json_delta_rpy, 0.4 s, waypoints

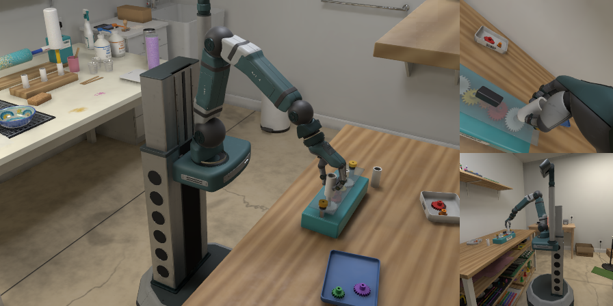R 540 -90 147, 1 0 -100, 98 -21 1, 21, tips 15 29 124, 24 64 125, 7 64 125. Base. Camera 862 -1313 925, -42 77 -48, 88 48 0

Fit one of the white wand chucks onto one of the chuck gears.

{"arm": {"position": {"x": -0.3, "y": 0.6, "z": -10.5}, "rotation": {"roll": 0.0, "pitch": 0.1, "yaw": 0.0}, "grip": 0.06, "thumb": {"thumb_x": 5.0, "thumb_y": 37.0, "thumb_z": -17.0}, "index": {"index_x": -3.0, "index_y": -19.0, "index_z": -7.0}, "middle": {"middle_x": -1.5, "middle_y": -19.3, "middle_z": -9.1}}}
